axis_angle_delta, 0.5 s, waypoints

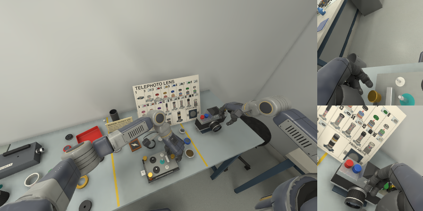R 482 -394 189, 0 0 -100, 98 17 0, 31, tips 15 24 124, 23 69 125, 7 70 125, -10 40 66, -21 39 60. L 375 -112 72, 0 0 -100, 68 74 0, 21, tips 15 -22 125, 15 -72 126, 6 -44 74, -10 -40 66, -21 -39 60. Base. Camera 115 -12 702, 70 -8 -71, -11 -99 0

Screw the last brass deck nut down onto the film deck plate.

right position: -3.5 9.4 -3.2; rotation: 0.01 0.01 1.00 5.7; gripper: 3.1; thumb: 0.0 0.0 0.0; index: 0.0 0.0 0.0; middle: 0.0 0.0 0.0; ring: 0.0 0.0 0.0; little: 0.0 0.1 -0.1
left position: 0.4 1.8 2.9; rotation: 0.01 0.01 1.00 4.1; gripper: 2.1; thumb: 0.0 0.0 0.0; index: 0.0 0.0 0.0; middle: 0.0 0.0 0.0; ring: 0.0 0.0 0.0; little: 0.0 0.0 0.0
base: 0.0 0.0 0.0
